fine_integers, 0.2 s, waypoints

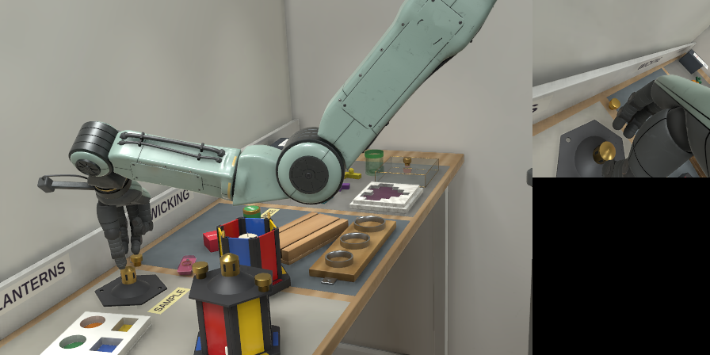R 606 366 79, 0 0 -100, 78 -62 0, 43, tips 19 25 149, 31 87 150, 8 87 150, -13 48 80. Base. Camera -517 787 562, 80 -53 -29, -57 -82 -8
60603,36649,7898,-28272,-13688,55,4310,1903,2494,14855,3076,8742,14952,832,8685,14971,-1350,4849,7989,0,0,0

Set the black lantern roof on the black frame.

60682,36705,7087,-28273,-13690,46,4331,1911,2444,14855,3073,8746,14950,835,8690,14968,-1349,4848,7999,4,0,1
